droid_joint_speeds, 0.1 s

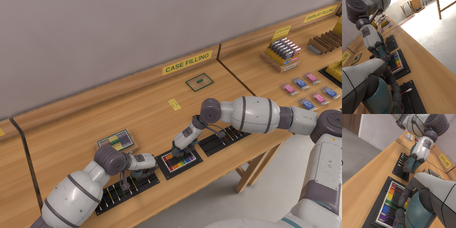R joints 126 67 -94 116 112 -57 -42, 626 -215 30, -1 -1 -100, 13 99 -1, 0, tips 24 44 133, 27 72 135, 9 54 92. L joints 105 40 -70 115 90 -66 -17, 622 -19 26, -1 0 -100, -5 100 0, 0, tips 24 -50 133, 28 -66 135, 9 -55 85. Torso joints 282. Base. Camera 200 160 1025, 51 -35 -79, -53 -85 3

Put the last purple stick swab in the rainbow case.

[0.02, 0.26, 0.03, -0.06, 0.18, -0.18, -0.33, 1.00, 0.000, 0.000, 0.000, 0.000, 0.000, 0.000, 0.000, 0.000, 0.000, 0.05, -0.19, -0.03, -0.08, -0.07, -0.01, 0.12, 1.00, 0.000, 0.000, 0.000, 0.000, 0.000, 0.000, 0.000, 0.000, 0.000, 0.003, 0.000, 0.000, 0.00]
